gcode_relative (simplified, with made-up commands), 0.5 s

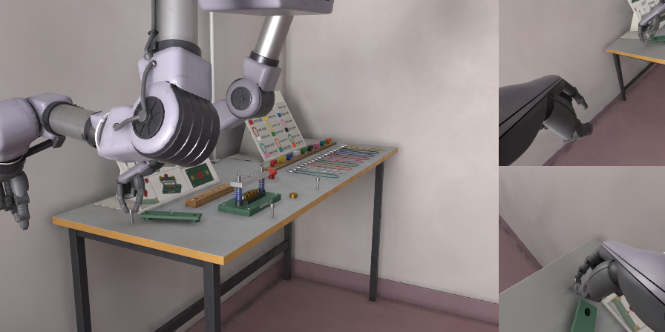R 519 -175 45, -3 8 -100, 94 33 0, 1, tips 14 35 124, 21 59 126, 5 44 68, -11 40 59, -27 38 55. L 354 300 181, -4 -14 -99, -97 26 0, 15, tips 15 -25 124, 22 -67 126, 5 -44 74, -11 -40 66, -27 -38 59. Base. Camera -472 890 496, 48 -85 -23, -87 -50 0

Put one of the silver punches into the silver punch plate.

T1 G91 G1 X-6.8 Y-3.8 Z18.8 A0.0 B0.0 C-1.2 S0.4
T1 M100 (middle) 0.0 1.0 -2.4
T1 M100 (ring) 0.0 1.0 -0.9
T1 M100 (little) -0.2 1.3 -1.2
